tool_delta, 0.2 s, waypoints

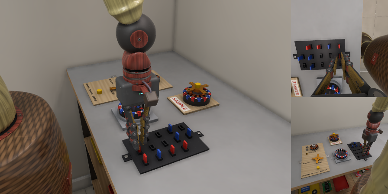R -21 418 490, 0 100 0, -91 0 -41, 14. Camera 471, 0 51 86, 100 1 0

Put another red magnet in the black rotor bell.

R500500502500500500500
